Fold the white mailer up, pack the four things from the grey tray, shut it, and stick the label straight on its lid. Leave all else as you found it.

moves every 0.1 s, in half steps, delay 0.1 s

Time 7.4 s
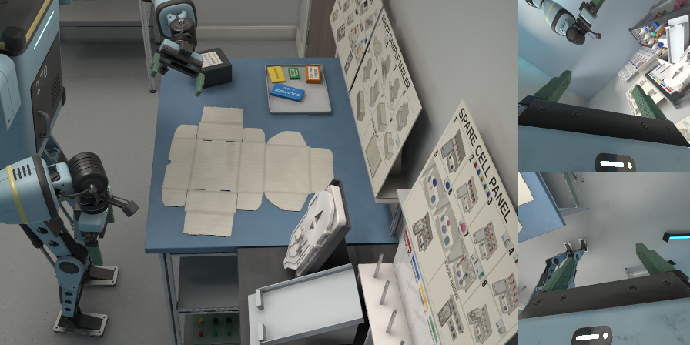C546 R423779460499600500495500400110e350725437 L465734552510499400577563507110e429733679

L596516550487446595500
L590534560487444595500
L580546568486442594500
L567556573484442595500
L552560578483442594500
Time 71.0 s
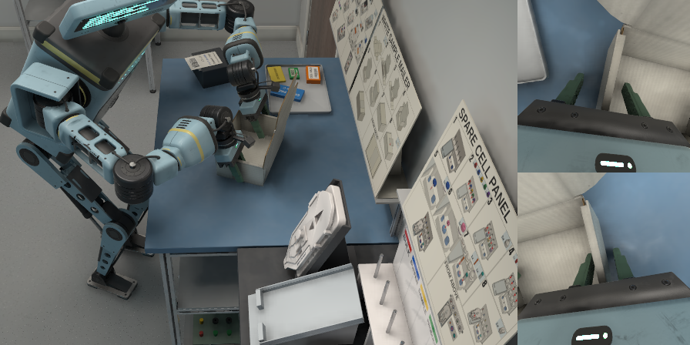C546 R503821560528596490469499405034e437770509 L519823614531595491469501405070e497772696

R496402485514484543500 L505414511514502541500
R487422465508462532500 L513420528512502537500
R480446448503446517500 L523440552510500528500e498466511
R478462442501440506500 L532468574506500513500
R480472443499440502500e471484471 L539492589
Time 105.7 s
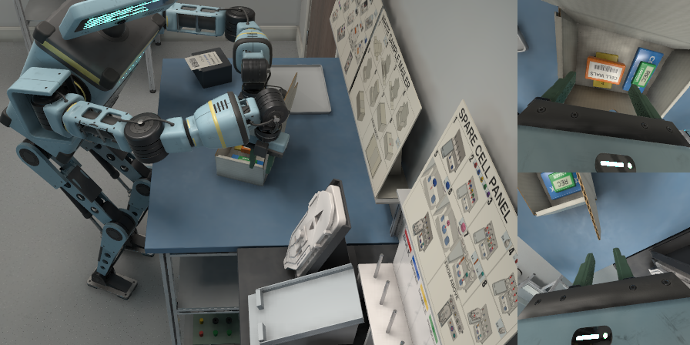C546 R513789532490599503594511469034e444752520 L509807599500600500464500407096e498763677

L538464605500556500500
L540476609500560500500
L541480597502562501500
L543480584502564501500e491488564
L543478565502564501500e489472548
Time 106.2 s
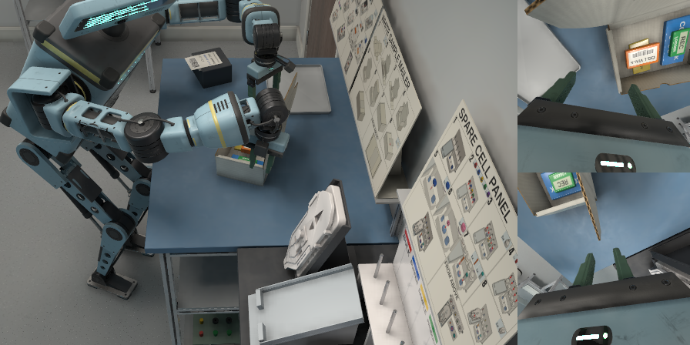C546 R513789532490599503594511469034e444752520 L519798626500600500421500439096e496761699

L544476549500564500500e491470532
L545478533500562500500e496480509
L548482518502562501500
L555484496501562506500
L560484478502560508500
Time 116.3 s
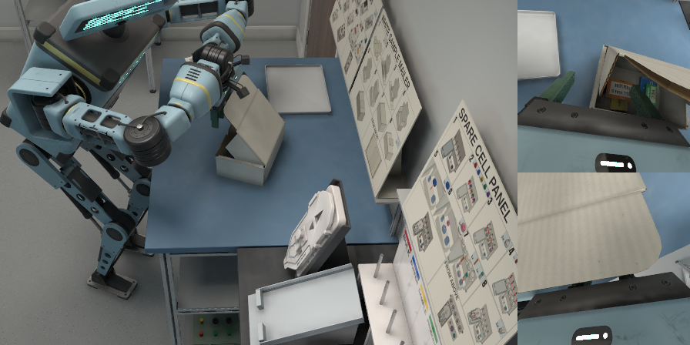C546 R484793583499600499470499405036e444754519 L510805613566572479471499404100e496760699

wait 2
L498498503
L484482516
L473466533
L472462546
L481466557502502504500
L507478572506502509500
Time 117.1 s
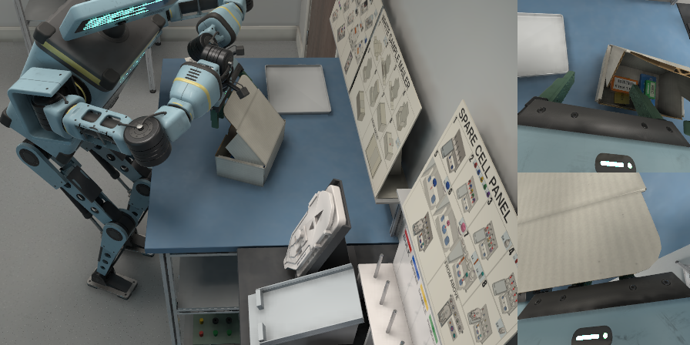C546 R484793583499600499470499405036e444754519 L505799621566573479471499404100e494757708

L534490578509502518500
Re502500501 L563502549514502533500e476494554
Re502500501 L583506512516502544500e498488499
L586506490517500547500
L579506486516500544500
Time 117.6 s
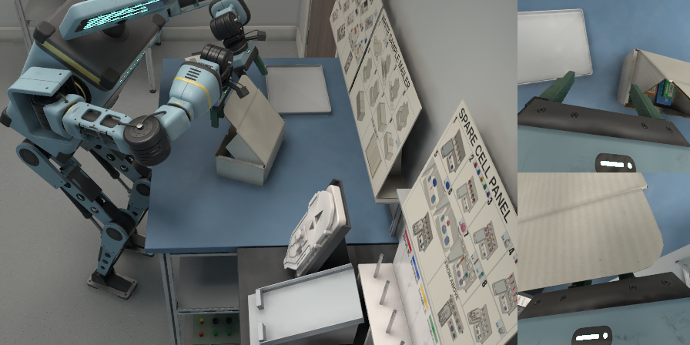C546 R483793583499600499470499405036e444754519 L519797633542590487469500405100e491755716

R500502500 L570508482514500541500
R503502507 L563512475511498534500
R505502511 L559518470512498529500
R504502512 L555524465510500528500
R504500512e505492511 L546530456507500522500
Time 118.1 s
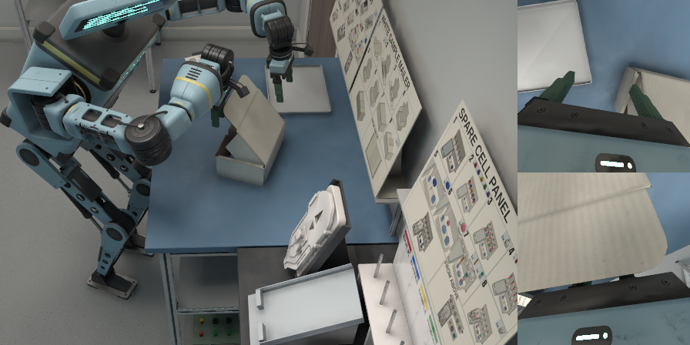C546 R484793585499600499470499405036e445754521 L537800627508600498469500405100e497757693

R506500513 L539536449506500516500
R504500515 L532540445507500512500
R504502515 L512548431504498508500
R506502516 L492552418502498504500
R507502519 L476542417502500501500
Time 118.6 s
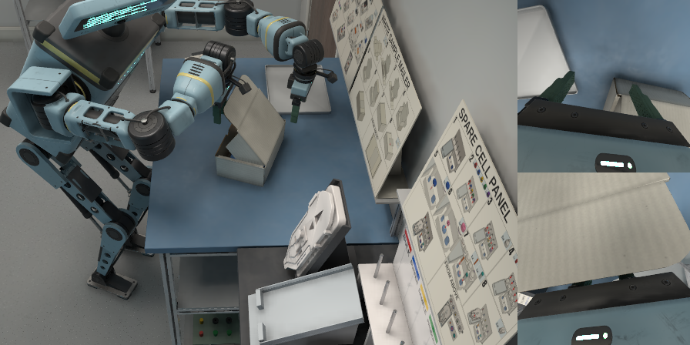C546 R485793589500600499470499405036e446753524 L544811611493600502469500405100e496762665

R506502521 L466528422e480508436
R506502521 L465514433
R507502519 L470506448
R505502511 L481502468
R502502504 L491502484
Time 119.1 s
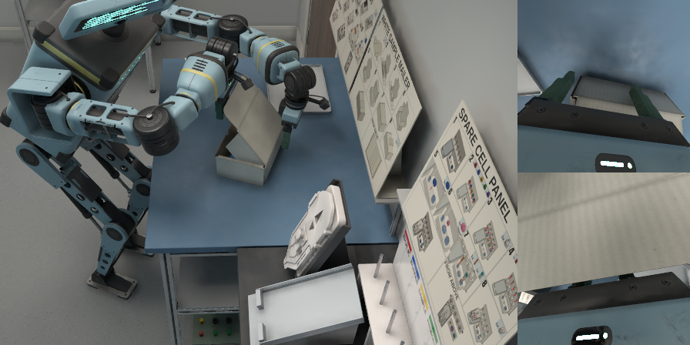C546 R487793594500600499470499405036e449753528 L535817593493600503469500405100e492764652

hold
hold
hold
hold
L488500504
R502504501 L478500507
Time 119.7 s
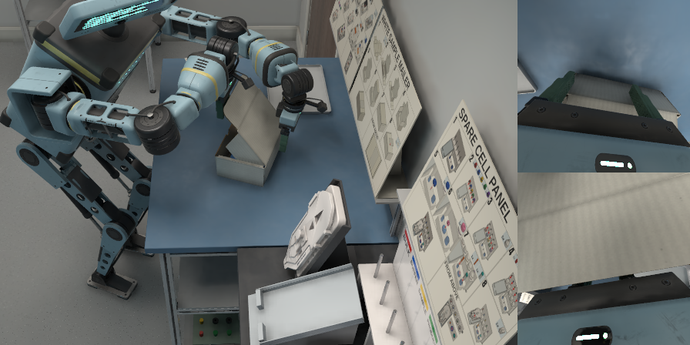C546 R487793594500600500470499405036e449753528 L535817592493600503469500405100e492764653

R501520503502502501500 L484500506
R498538503
R494548501
R493552500
R493552500
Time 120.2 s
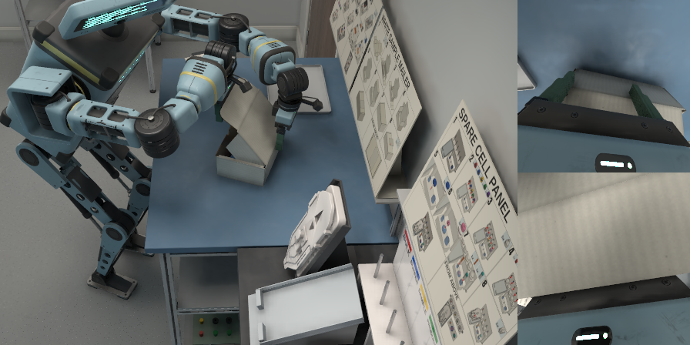C546 R485800595501600500470500405036e449757527 L532817593494600502469500405100e493764656

R496544499502502504500e499518494
R500542500
R504542498
R505544496
R504538498
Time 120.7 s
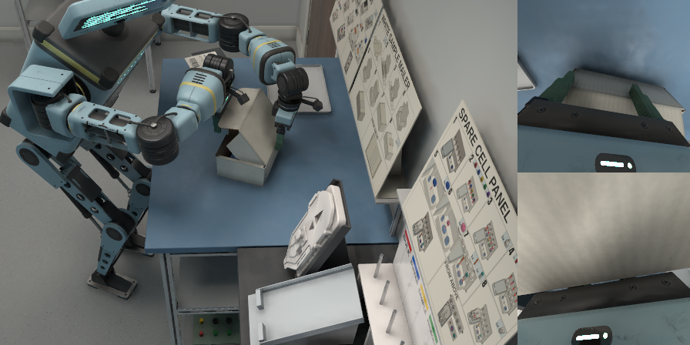C546 R485811595501600500469500405036e449762527 L532817593493600502469500405100e493764656

R502524497
R501514498
hold
hold
R501502498
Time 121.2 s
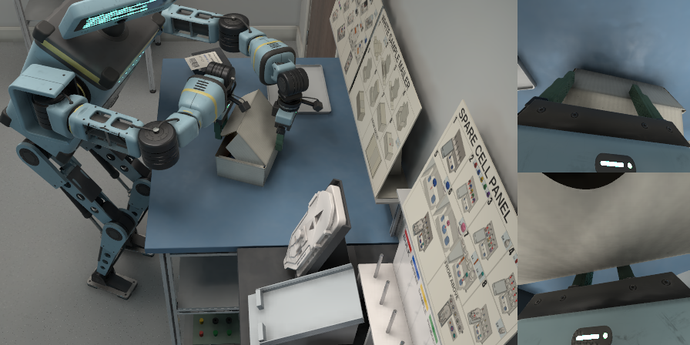C546 R485815595500600500469500405036e449764526 L532817593493600503469500405100e493764656

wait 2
R504514498
R505528496
R503534495
R501534498
R496534499
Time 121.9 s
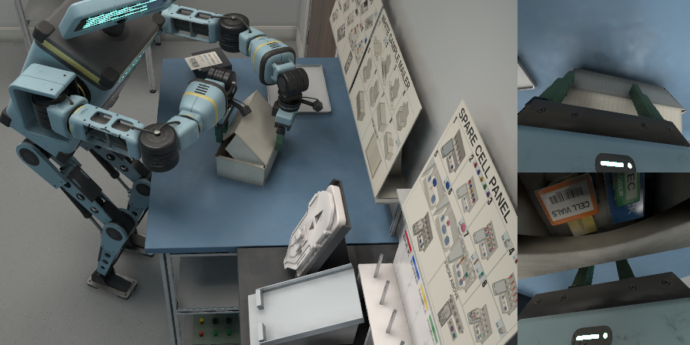C546 R486820594500600500469500405036e449767526 L532817593493600503469500405100e493764656

R492534502
R489532502
R486528503
R477514506e498504496
R466498508e497494493 L500498500
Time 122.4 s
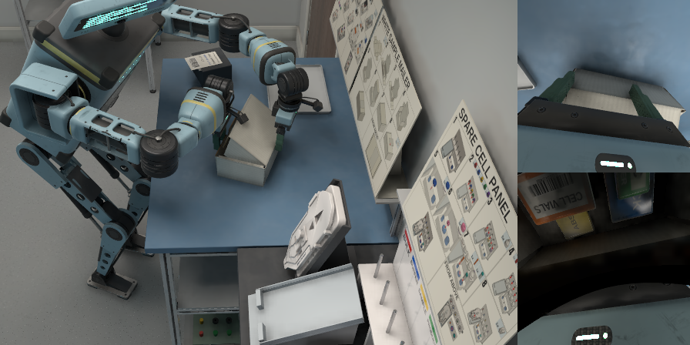C546 R483828595500600500469500405036e448771526 L532817592493600503469500405100e493764656

R460472499e493482486 L507480497
R459448482 L511460495
R461430454 L496450495502498501500
R463424432 L477452499502498504500
R467420423 L456462502501500506500
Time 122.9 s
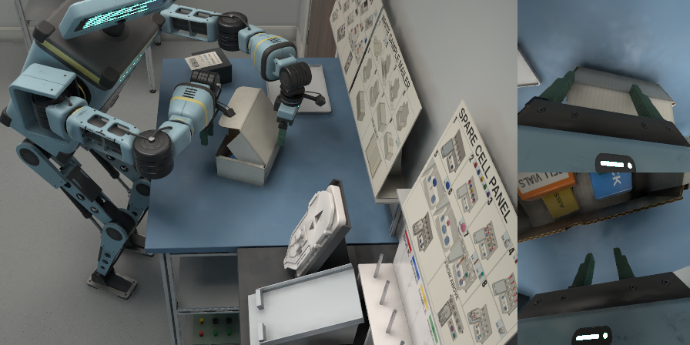C546 R473816589500600500469500405036e442764515 L532808592492600503470501405100e492759654

R469424424 L443474506503500507500
R475436437 L446484505503500507500e507492529
R481454453e465472467 L457490503501500506500e506490516
R490472472 L474494502501500506500
R496486488 L490496501
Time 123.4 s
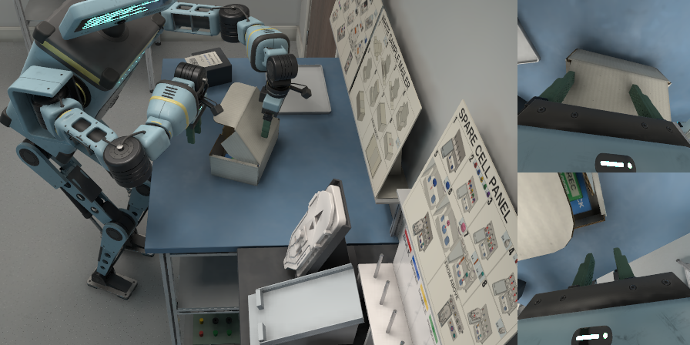C546 R466799573500600501469501405036e431756504 L519803592487599505470501405100e494757660

L496500499
R499500497
hold
R500500500
hold
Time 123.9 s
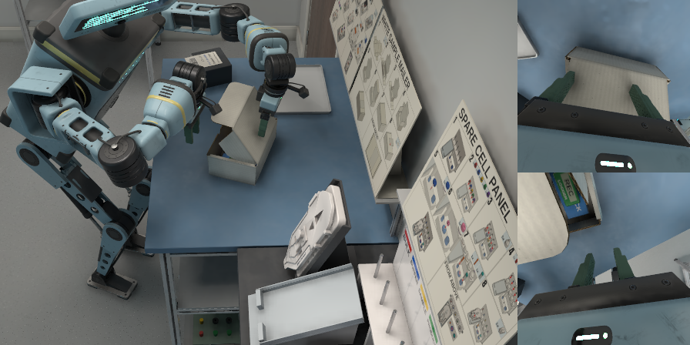C546 R466798572500600501469500405036e431756504 L518802592486599505470500405100e494757660

hold
R522500532
R545500562500498500500
R558502582
R560504583
R552510570
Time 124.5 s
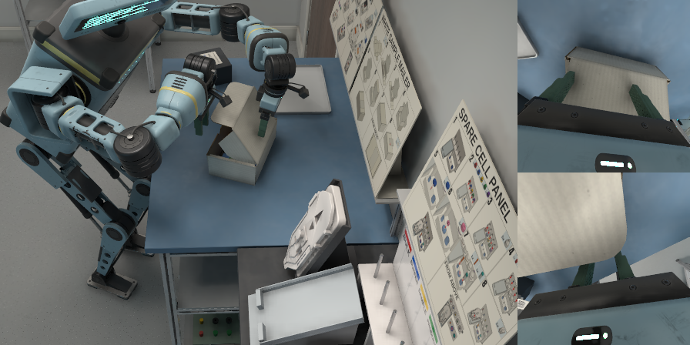C546 R475798585499600500470500405036e444756519 L518802593486599505470500405100e494757660

R539516550
R521524526
R506528509e504508505 L504500498
R497526501 L521502497499500497500
R496520499 L538508497499498494500
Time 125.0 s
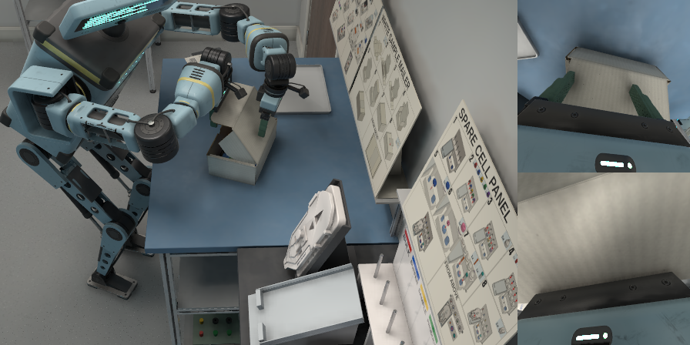C546 R482804595499600500470500405036e448758526 L519802592486599505469500405100e494757659

R494518501 L548528496497498493500
R494516501 L547548498497500493500
R497514501 L528558504497500493500
R497512501 L507558507499500494500
R497514501 L489538509
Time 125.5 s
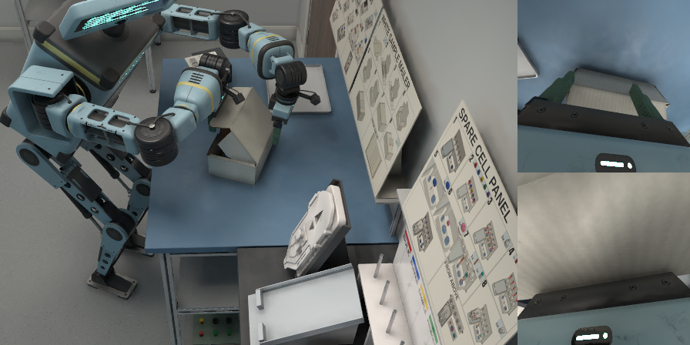C546 R481808595500600500470500405036e448760525 L529813592492600503470500404100e494763658

R496518502 L481516507
R496524502 L488502504498500499500
R497528501
R500532500 L502500501
R501534498
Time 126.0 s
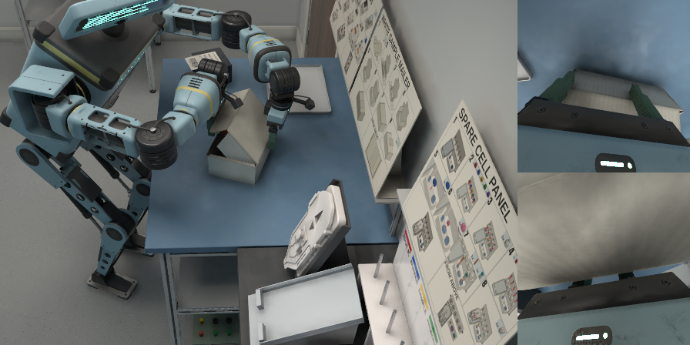C546 R480814595500600500470500405036e448763525 L526816594493600502470500405100e495764661

R501534498
R500534500
R500532500
R497530501
R494530501
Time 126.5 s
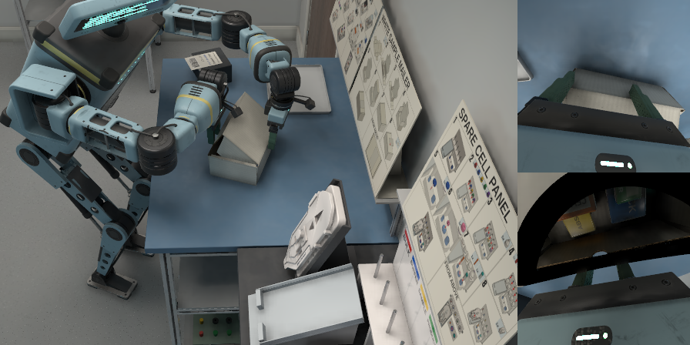C546 R480822595500600500470500405036e448768524 L526816594493600502470500405100e495764661

R492528502e501508503
R491526503
R491522503
R494516501
R498506499
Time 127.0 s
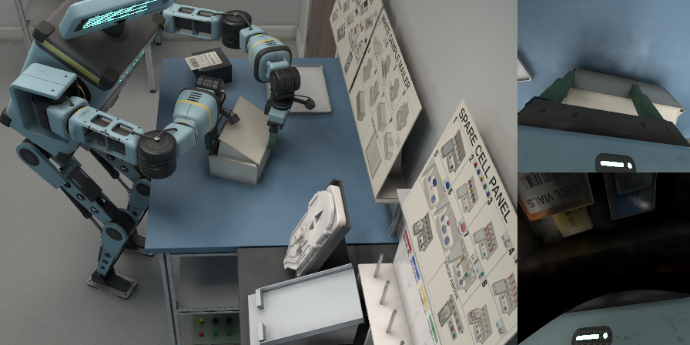C546 R477829596501600500470500405036e448771524 L526816594493600502470500405100e495764661

hold
hold
hold
R501506498 L504488498
R501508498 L509474497
R499508497 L504456498e496470495
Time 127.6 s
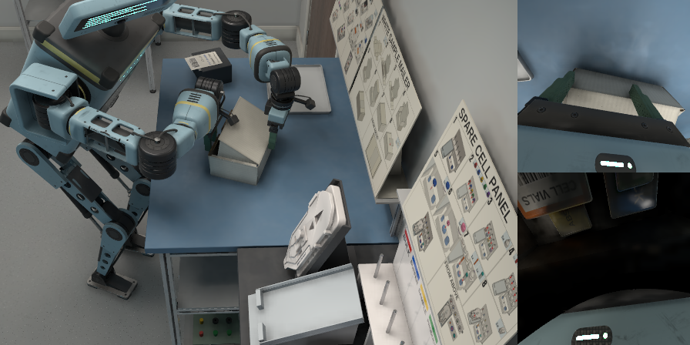C546 R477829596500600500470500405036e448771524 L527815594493600502470500405100e494763660

L490444501501500503500
L453452502505500511500
L424472502507500519500
L431494502507500519500
L457510503504500512500
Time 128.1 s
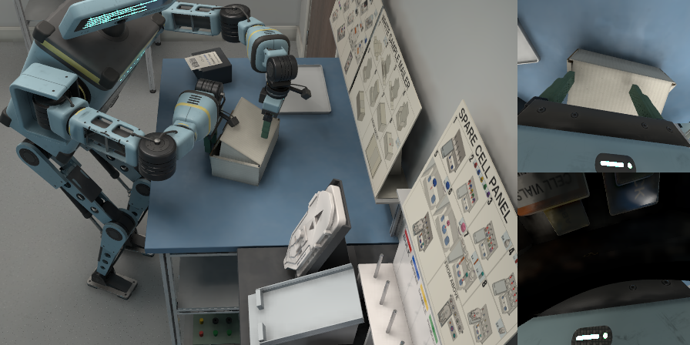C546 R477830596500600500470500405036e447772524 L517804594484599505470501405100e495759661

L478516500502500508500
L490514501
L492516502
L493518500500500500500
hold
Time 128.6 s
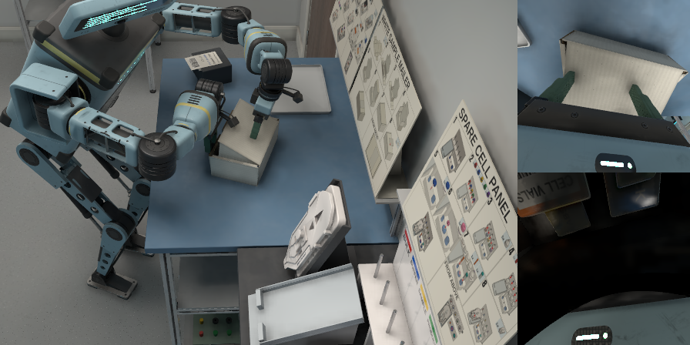C546 R477830596500600500470500405036e447772524 L512806594480598507470500405100e495761662

L498510499
hold
hold
R482490505 L501510498
R466478508 L502514497
R461460498 L499518497499502497500
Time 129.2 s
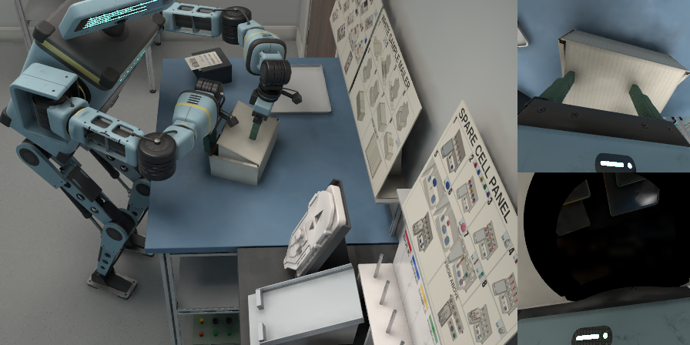C546 R474829597500600500470500405036e447771524 L512807594480598507470500405100e495761662

R465446484 L498518499498502496500
R469440467 L498518499499500494500
R473440451 L498518499497500493500e503500514
R474442442 L498520499497500493500
R478442440 L500520500499500494500
